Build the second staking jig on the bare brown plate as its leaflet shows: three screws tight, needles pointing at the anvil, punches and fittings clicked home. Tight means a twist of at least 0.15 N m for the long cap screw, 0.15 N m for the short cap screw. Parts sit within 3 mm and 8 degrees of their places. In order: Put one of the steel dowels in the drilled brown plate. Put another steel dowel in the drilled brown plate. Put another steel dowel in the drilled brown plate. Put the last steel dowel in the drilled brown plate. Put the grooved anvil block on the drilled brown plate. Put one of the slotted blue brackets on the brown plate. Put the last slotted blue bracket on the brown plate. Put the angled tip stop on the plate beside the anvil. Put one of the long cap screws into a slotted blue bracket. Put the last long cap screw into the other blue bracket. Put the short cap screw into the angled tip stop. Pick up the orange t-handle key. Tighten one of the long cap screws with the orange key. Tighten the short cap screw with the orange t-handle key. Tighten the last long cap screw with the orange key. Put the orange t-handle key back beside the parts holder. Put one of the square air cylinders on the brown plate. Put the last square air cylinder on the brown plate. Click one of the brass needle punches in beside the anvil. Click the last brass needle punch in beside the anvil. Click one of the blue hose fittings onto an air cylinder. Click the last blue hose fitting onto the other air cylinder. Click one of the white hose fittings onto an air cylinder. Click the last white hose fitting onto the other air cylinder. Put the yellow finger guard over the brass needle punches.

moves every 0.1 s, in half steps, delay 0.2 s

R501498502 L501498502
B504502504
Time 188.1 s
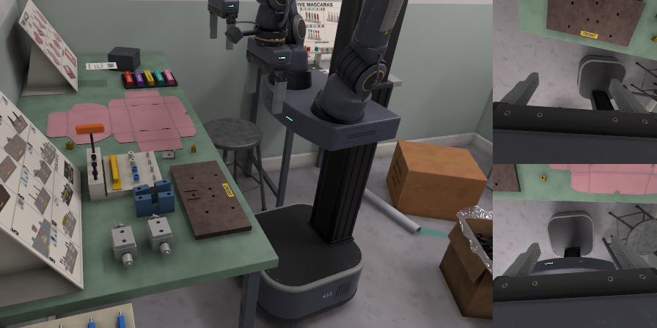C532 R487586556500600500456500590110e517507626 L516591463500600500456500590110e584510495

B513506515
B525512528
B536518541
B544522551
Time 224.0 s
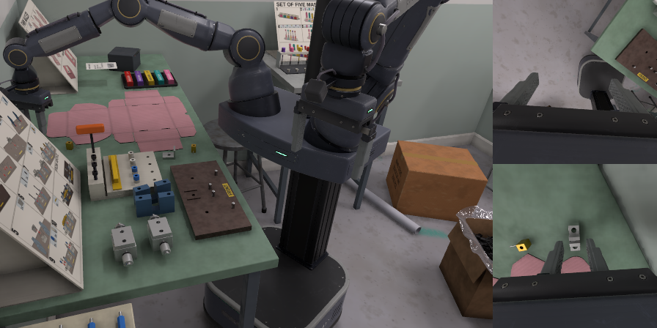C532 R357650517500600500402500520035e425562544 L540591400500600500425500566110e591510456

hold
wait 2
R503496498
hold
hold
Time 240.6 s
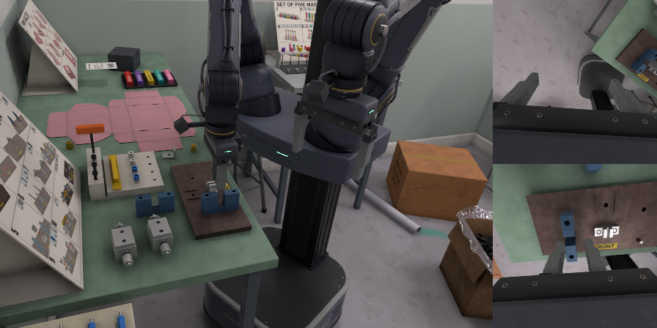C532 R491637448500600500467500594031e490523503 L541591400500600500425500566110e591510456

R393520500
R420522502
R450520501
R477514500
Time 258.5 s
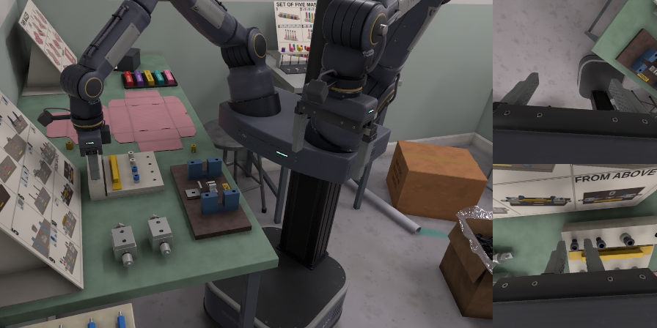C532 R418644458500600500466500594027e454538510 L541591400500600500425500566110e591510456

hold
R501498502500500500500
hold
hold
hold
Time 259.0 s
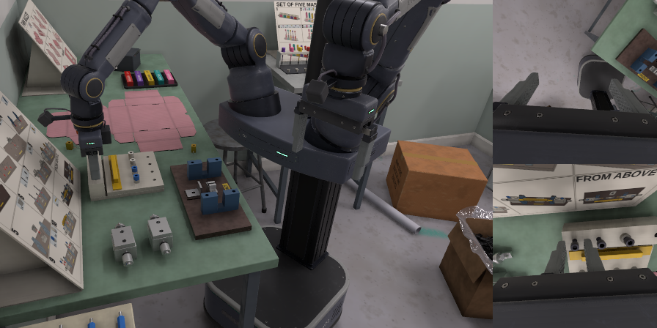C532 R418644458500600501466499594023e454538510 L541591400500600500425500566110e591510456

hold
hold
R500478503
R500458503
R501446502
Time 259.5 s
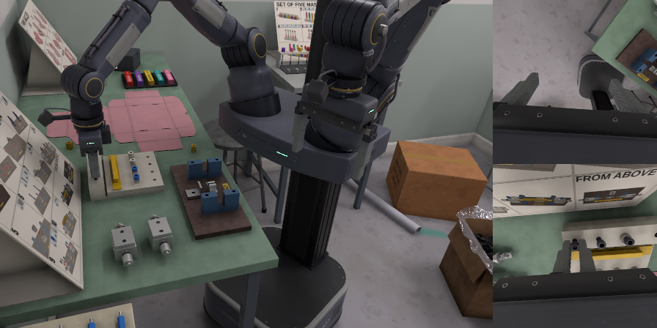C532 R418643458500600501466499594012e454538510 L541591400500600500425500566110e591510456

R505442503
R523442510
R546448517
R575466527
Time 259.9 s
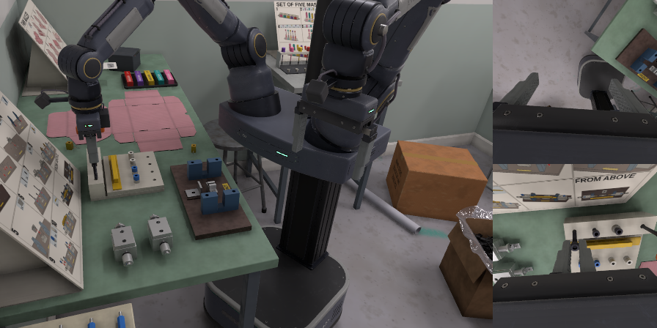C532 R419632459500600500466500594012e456533513 L541591400500600500425500566110e591510456

R595482537
R603492541
R606496541
R605496539499502498500
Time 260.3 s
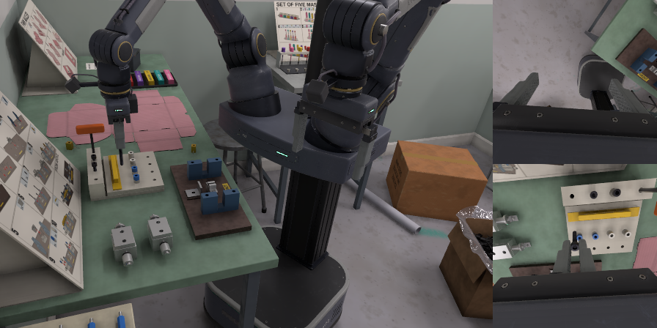C532 R434625464499600500466500594012e465522521 L541591400500600500425500566110e591510456

R605496539
R605496539
R598500537
R578506530
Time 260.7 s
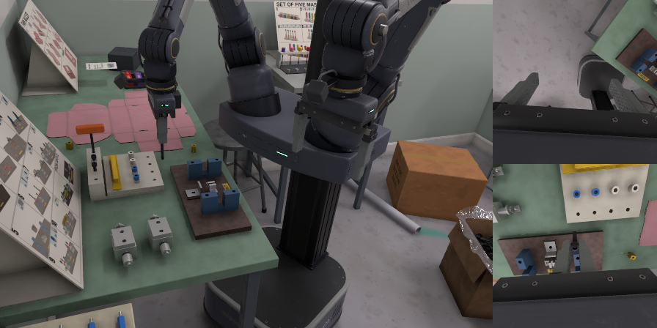C532 R460625473500600499467500594012e475514528 L541591400500600500425500566110e591510456

R552512520
R526512510
R508508504
hold
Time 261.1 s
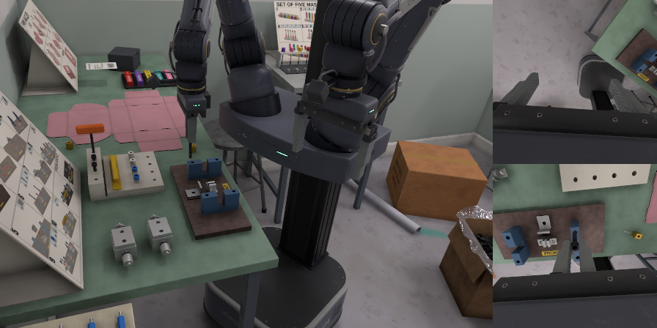C532 R474627478500600500466500594012e481510532 L541591400500600500425500566110e591510456

hold
hold
R501504504e493504498
R502510503500498500500e492506493
R502516503e494506487
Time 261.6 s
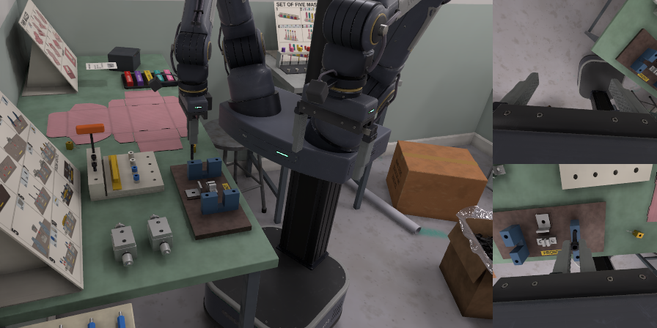C532 R475627478500600500466500594012e481510531 L541591400500600500425500566110e591510456

R500516503
R500510503
hold
hold
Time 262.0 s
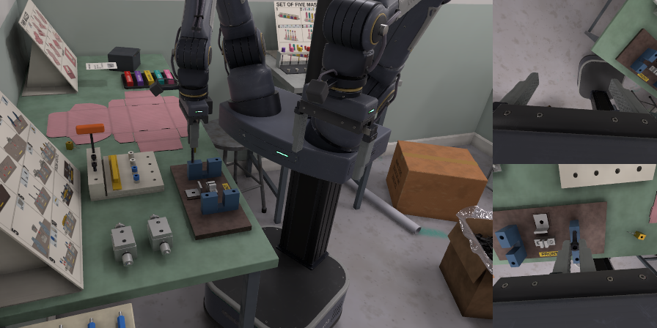C532 R475630479500600500466500594012e480511529 L541591400500600500425500566110e591510456

hold
R500520500
R500540500
R500546503
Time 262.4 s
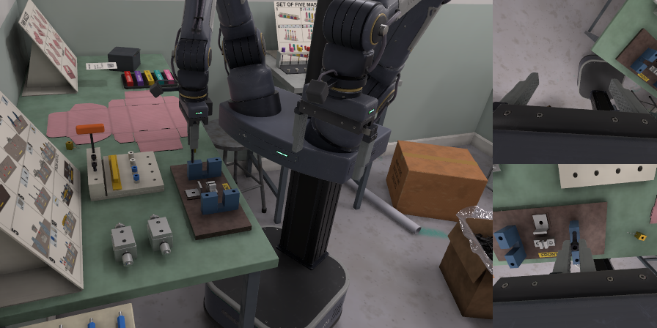C532 R475632479500600500466500594012e480512528 L541591400500600500425500566110e591510456

R500542503
R500528503
R501514504
R501504502
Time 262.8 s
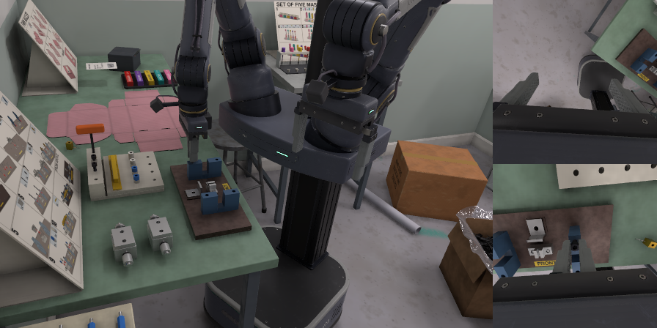C532 R475641479500600500466500594012e479515520 L541591400500600500425500566110e591510456

hold
R500500503
hold
R500500503500500500515
R500500503500500500510
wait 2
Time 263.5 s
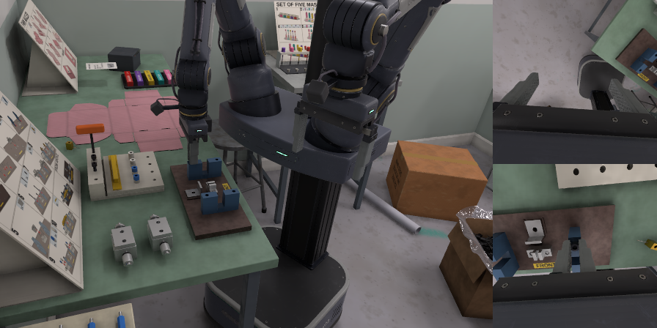C532 R475642478500600500466500594012e478516519 L541591400500600500425500566110e591510456

R501496502
R501482502
R501466502
R501450502
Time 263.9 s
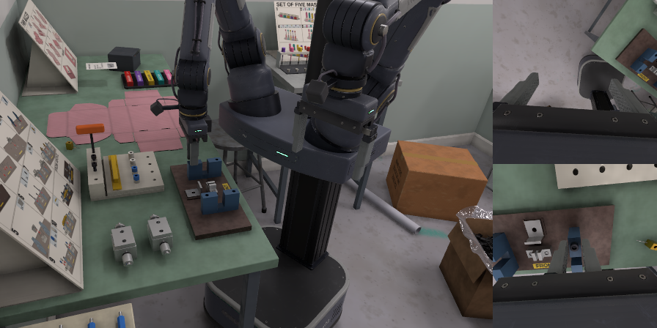C532 R475642479500600500466500594022e478516519 L541591400500600500425500566110e591510456

R501442502
R500462503
R500488503
hold
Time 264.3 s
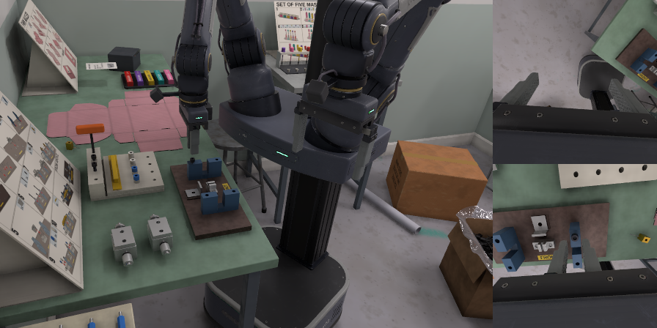C532 R475633479500600500466500594022e480512527 L541591400500600500425500566110e591510456

hold
hold
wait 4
R475500497500500500506
R444504491
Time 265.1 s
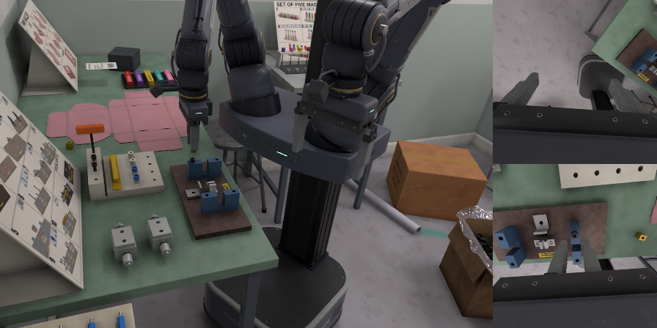C532 R475631479500600500466500594022e480512528 L541591400500600500425500566110e591510456

R416506487
R398506484
R388508481
R388508481
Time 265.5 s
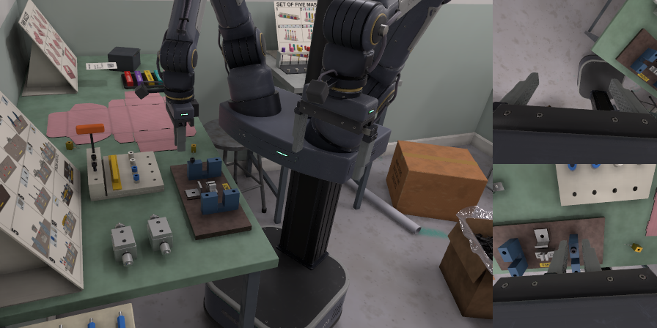C532 R464632477500600500466500594022e475514527 L541591400500600500425500566110e591510456

R390506483
R392506483
R390508480
R395510481
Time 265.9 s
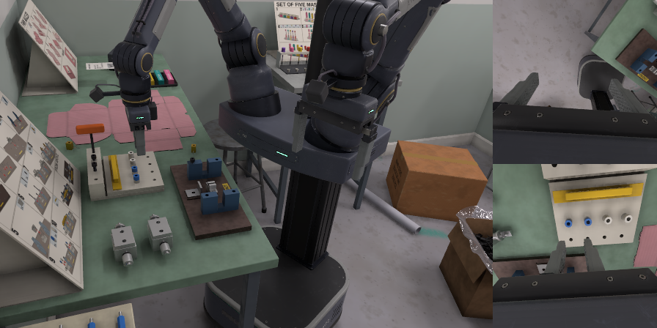C532 R443634473501600500466500594028e464521524 L541591400500600500425500566110e591510456

R420516486
R449518494
R475514497
R494506499
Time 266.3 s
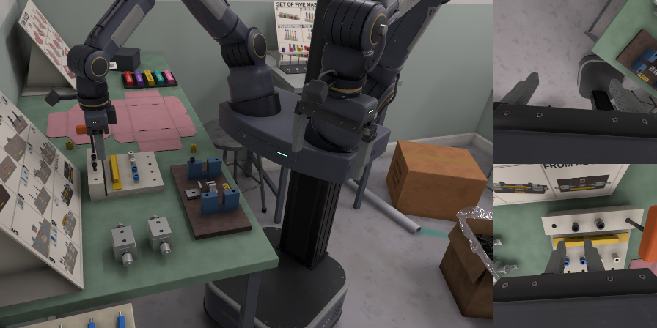C532 R418637468501600500466500594028e454530519 L541591400500600500425500566110e591510456

hold
hold
hold
R501512502
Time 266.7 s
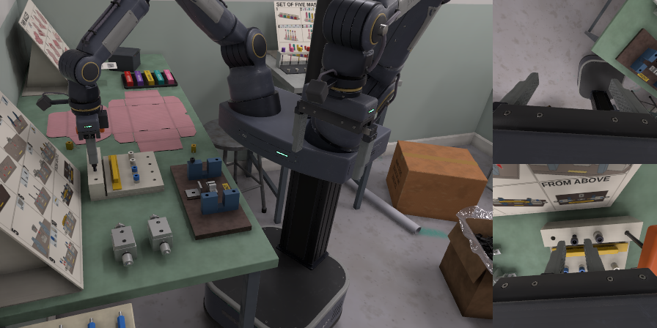C532 R415639468501600500466500594028e452533518 L541591400500600500425500566110e591510456

R501524502
R501524502501502502500
R501516502
R501508502498500501500
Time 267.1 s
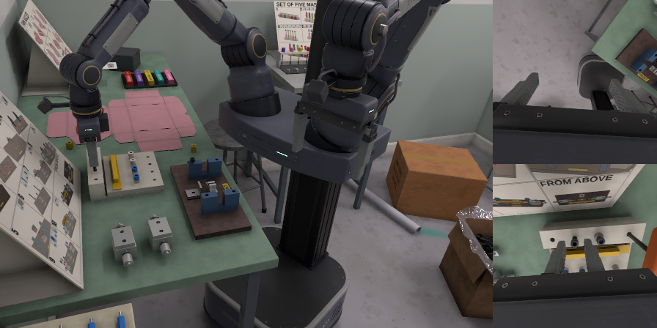C532 R415642468500600500466500594028e452534517 L541591400500600500425500566110e591510456

hold
hold
R501498502500500500472
hold
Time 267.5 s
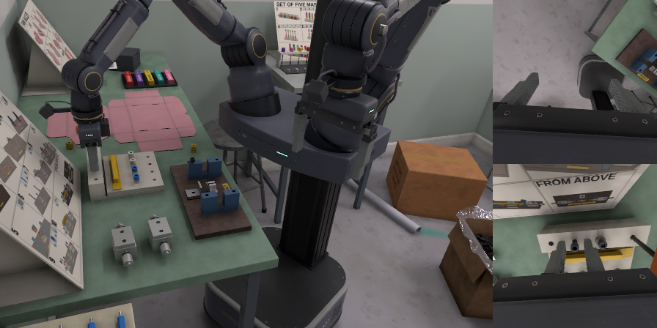C532 R415644468499600500466500594028e452535516 L541591400500600500425500566110e591510456

hold
R501498502
hold
hold
hold
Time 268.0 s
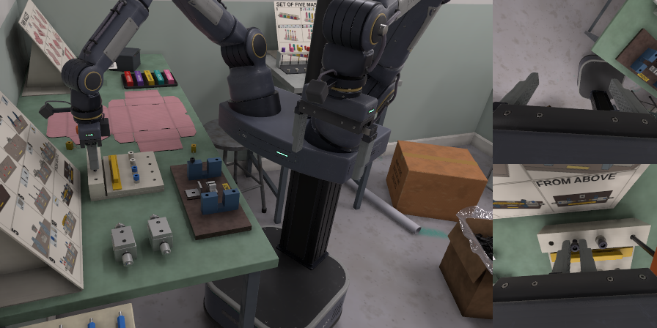C532 R415644468499600500466500594012e452535516 L541591400500600500425500566110e591510456

hold
R501478502
R501458502
R501446502
R506442501
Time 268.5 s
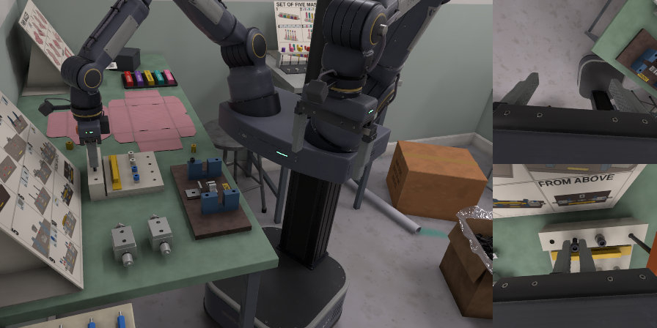C532 R415641468499600500466500594012e452534517 L541591400500600500425500566110e591510456

R525442493
R552448485
R581466474
R602484468
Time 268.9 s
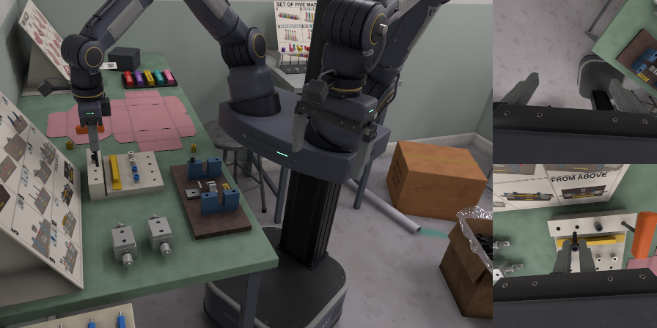C532 R418629466499600500466500594012e456528520 L541591400500600500425500566110e591510456

R611494466
R614496463
R612496465500500497500
R611496466
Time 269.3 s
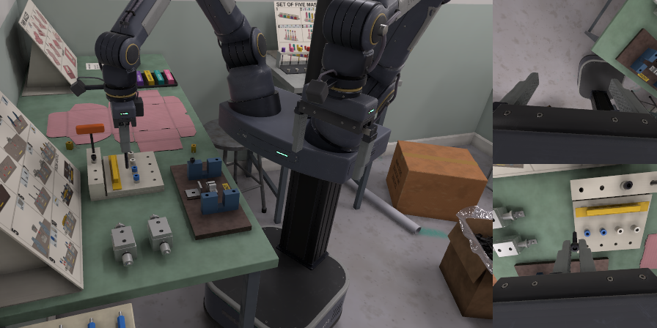C532 R441625459499600500466500594012e466522519 L541591400500600500425500566110e591510456

R611496466
R614496466
R611498466
R605500468
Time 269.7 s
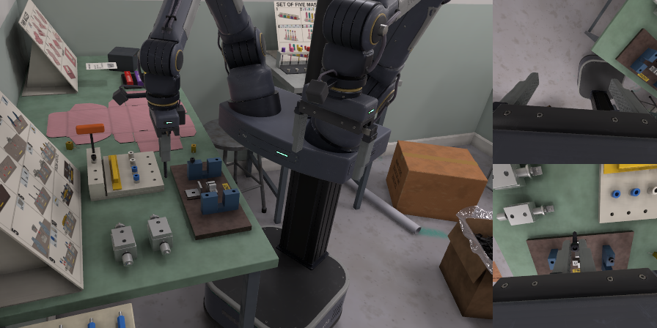C532 R465625451500600500466500594012e476520514 L541591400500600500425500566110e591510456

R583506475
R554514485
R528512493
R507506499
